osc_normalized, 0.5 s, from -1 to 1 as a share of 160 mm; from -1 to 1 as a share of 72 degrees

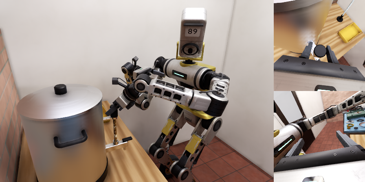R 286 1 347, -28 96 -7, 96 28 -6, 110. L 595 63 275, 42 -56 -71, -80 -60 0, 46. Base. Camera 933 767 702, -51 -76 -40, -83 56 0

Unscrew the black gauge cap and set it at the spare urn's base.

[0.000, 0.000, 0.000, 0.000, 0.000, 0.000, -1.00, -0.036, -0.009, -0.002, -0.001, -0.001, -0.361, 0.61, 0.000, 0.000, 0.000]
